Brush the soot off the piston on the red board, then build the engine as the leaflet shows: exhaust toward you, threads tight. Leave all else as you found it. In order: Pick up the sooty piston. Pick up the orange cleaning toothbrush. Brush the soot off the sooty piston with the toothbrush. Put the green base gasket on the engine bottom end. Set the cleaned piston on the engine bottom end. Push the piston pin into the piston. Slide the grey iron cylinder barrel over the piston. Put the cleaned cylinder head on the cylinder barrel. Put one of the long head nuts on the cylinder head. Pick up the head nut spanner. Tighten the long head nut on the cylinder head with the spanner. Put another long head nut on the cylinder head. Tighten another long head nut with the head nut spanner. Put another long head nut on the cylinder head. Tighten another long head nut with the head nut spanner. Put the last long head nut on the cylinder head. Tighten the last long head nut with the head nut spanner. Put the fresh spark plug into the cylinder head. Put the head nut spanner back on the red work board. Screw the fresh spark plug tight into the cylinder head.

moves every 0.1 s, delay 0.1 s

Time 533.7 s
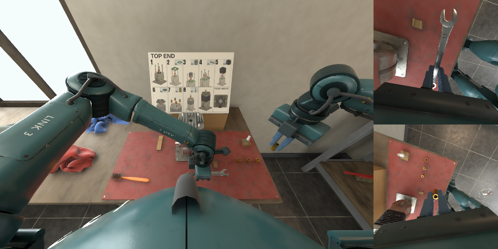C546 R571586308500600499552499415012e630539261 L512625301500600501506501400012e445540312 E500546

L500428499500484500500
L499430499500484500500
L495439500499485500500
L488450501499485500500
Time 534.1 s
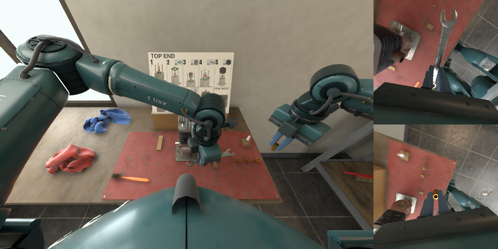C546 R571586308500600499552499415012e630539261 L511595301501600501529500404012e440524311 E500546

L476463503500485500500
L464474505500485501500
L449485507499484500500e449488485
L437493508499483500500e437495479
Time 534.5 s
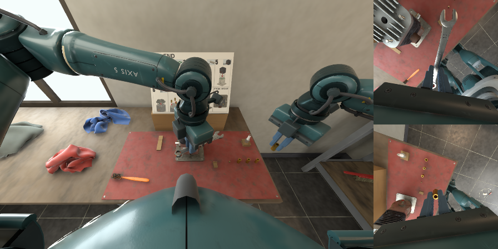C546 R571586308500600499552500415012e630539261 L499581303500600500549500413012e428515307 E500546

L430497509500482500500
L427498510500482501500
L427498511500482501500
L428498510500482500500
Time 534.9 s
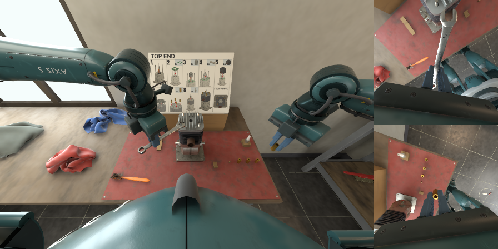C546 R571586308500600499552500415012e630539261 L470579307500600500570500429012e400515296 E500546

L434499509500483500500e452512453
L443499508500486501500
L459499506500490501500
R499500501 L472500505500493501500
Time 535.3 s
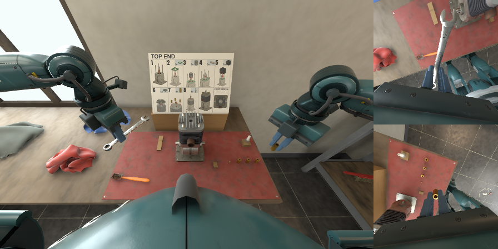C546 R571586308500600499552500415012e630539261 L444579310501600500584500446012e379521277 E500546

R493499506500498500500 L485500503
R484498512500496500500
R472497521500494500500 L500500501500500500500
R462495528500492500500
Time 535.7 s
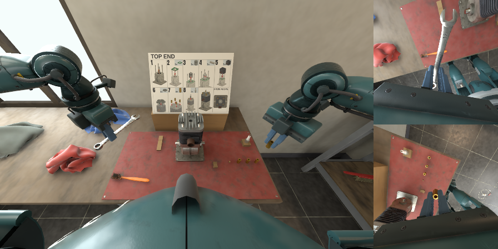C546 R567586311500600499555499417012e628539266 L439579311500600500587500450012e375523271 E500546

R452494535500490500500e466496555
R447493540501488500500e457495555
R444493542501488500500e451495552
R443493542501488501500e446495547
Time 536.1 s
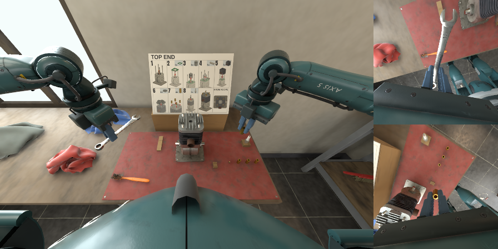C546 R546584326501600499567499426012e614538288 L439580311500600500587500450012e375523271 E500546

R443492542501488501500
R445493541501488501500
R451494537501489500500
R459495531501490500500
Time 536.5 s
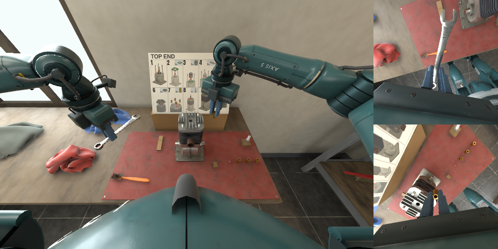C546 R523581343500600499579499439012e590536305 L439579311500600500587500450012e375523271 E500546

R470496523501493500500
R480497516501495501500
R491499509
hold
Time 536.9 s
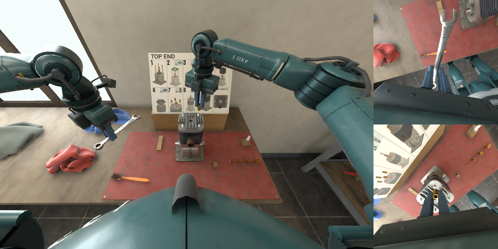C546 R511579352500600499584499447012e574534311 L439579311500600500587500450012e376523271 E500546

R500500500
hold
hold
hold
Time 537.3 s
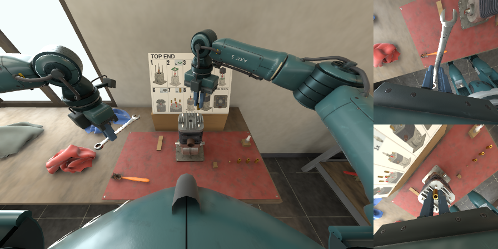C546 R511579352500600500584500446012e573534311 L439579311500600500587500450012e375523271 E500546

hold
R500501500
R500503500
R501505500
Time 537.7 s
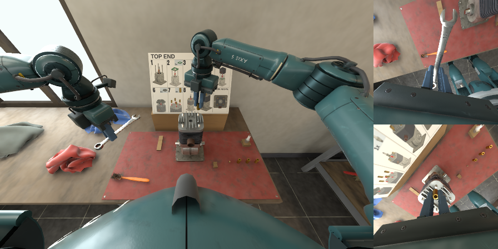C546 R511579352500600500584500446012e573534311 L439579311500600500587500450012e375523271 E500546

R501505500
R500505500
R500505500
R500506500
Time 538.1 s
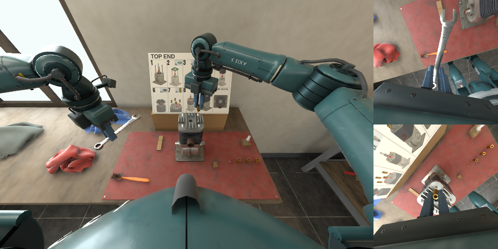C546 R511581352500600500584500446012e573535311 L439579311500600500587500450012e375523271 E500546

R500506500
R500506500
R500505500
R500505500
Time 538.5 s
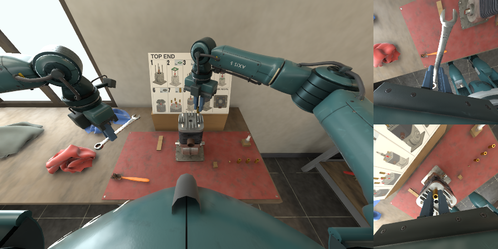C546 R511584352500600500584500446012e574536311 L439579311500600500587500450012e375523271 E500546

R500505500
R500505500
R500505500
R500505500
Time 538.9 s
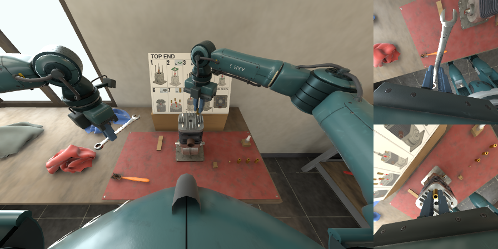C546 R511586352500600500584500446012e574537311 L439579311500600500587500450012e375523271 E500546

R500506500
R500504500
R500500500
hold
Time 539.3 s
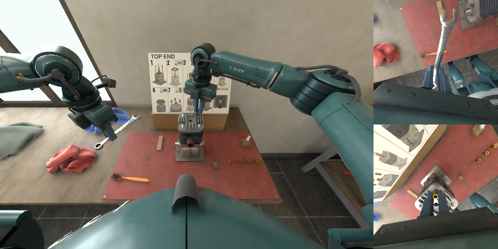C546 R511587352500600500584500446012e574538311 L439579311500600500587500450012e375523271 E500546

hold
hold
hold
hold
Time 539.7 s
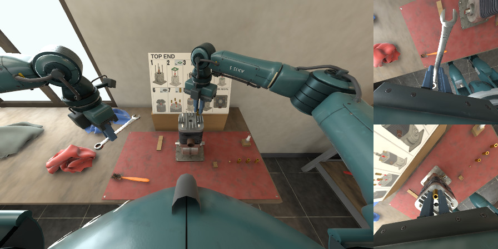C546 R511587352500600500584500446012e574538311 L439579311500600500587500450012e375523271 E500546

R500500500500517500500
R499500500500535500500
R499500500500548500500
R499500500500554500500
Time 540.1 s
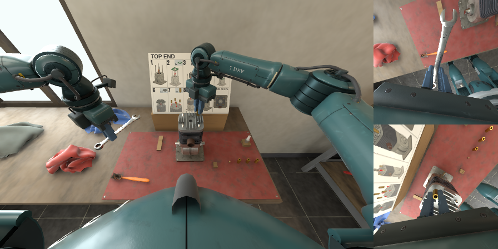C546 R511587352500600500563500422012e574538311 L439579311500600500587500450012e375523271 E500546

R499500500500558500500
R499500500500559501500
R499500500500560501500
R499500500500560501500
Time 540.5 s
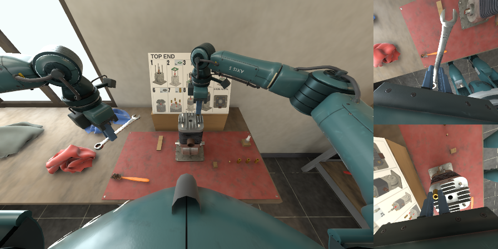C546 R511587352500600500484500401012e574538311 L439579311500600500587500450012e375523271 E500546

R499500500500560501500
R499500500500559501500
R499500500500559501500
R499500500500559501500
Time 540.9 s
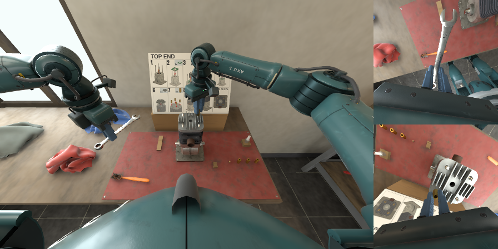C546 R511587352500600500414500448012e574539311 L439579311500600500587500450012e375523271 E500546

R499500500500559501500
R499500500500559501500
R499500500500560501500
R499500500500559501500
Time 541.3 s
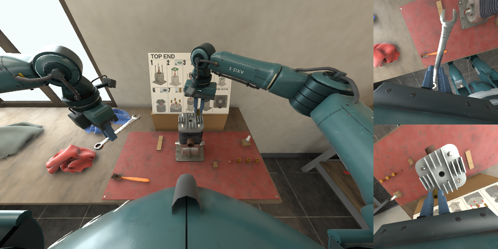C546 R511587352500600500405500532012e574539311 L439579311500600500587500450012e375523271 E500546

R499500500500559501500
R499500500500560501500
R499500500500559501500
R499500500500558501500
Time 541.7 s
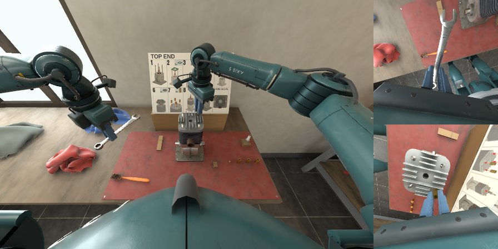C546 R511587352500600500462500593012e574540311 L439579311500600500587500450012e375523271 E500546

R499500500500552501500
R499500500500542501500
R499500500501526501500
hold
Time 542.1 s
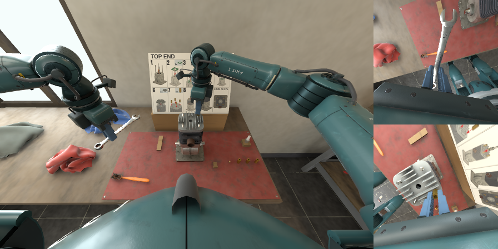C546 R511587352501600500530500595012e573540311 L439579311500600500587500450012e375523271 E500546

hold
hold
R499500500500500500510
hold
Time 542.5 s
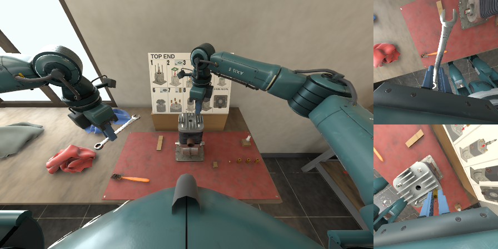C546 R511587352500600500534499594014e574540311 L439579311500600500587500450012e375523271 E500546

hold
hold
R501500500500491500500
R501500500500475500500
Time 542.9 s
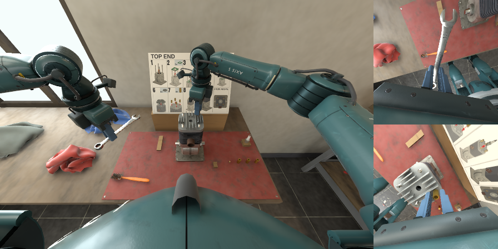C546 R511587352501600500533499595022e573540311 L439579311500600500587500450012e375523271 E500546

R500500500500459500500
R500500500500449500500
R500500500500444500500
R500500500500442500500
